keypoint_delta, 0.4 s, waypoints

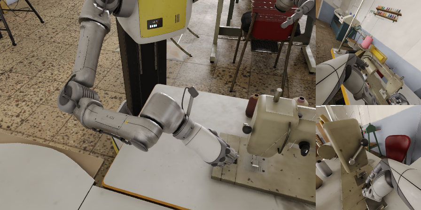R 186 564 453, 63 70 34, 46 2 -89, 8, tips 16 32 134, 17 65 135, 7 47 75, -11 44 67. L 443 352 753, -63 36 -69, -75 -2 66, 104, tips 9 10 133, 25 -112 135, 6 -113 135, -11 -113 131. Camera 610, -1 66 75, 100 2 0

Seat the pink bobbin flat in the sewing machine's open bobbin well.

R500504499502500494495499508t501505499i501496499m500500500r500500500 L500500500500500500500500500
